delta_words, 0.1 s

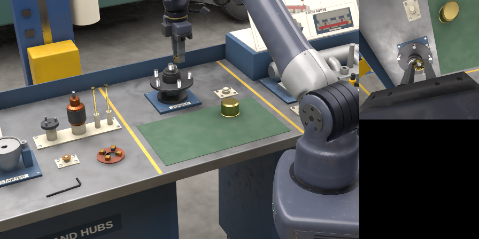R -33 756 1661, 0 100 0, 41 0 -91, 26. Base. Camera 910, -2 51 86, 100 4 0

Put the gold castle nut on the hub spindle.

R left 19 away 10 ccw 23 close 26 B500500500
